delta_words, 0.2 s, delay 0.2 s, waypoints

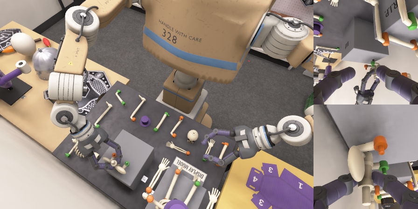R -144 630 146, 44 81 -38, 72 -6 70, 9, tips 0 -13 146, 0 13 147. L 157 575 176, -77 64 0, 0 0 -100, 28, tips 0 22 146, 0 -22 146. Base. Camera 832, 0 86 51, 100 0 0

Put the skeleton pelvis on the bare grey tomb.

R right 1 down 4 near 1 tipaway 0 close 9t500512495i500479490 L right 0 tipaway 0 open 1t500500500i500500500 B500501500
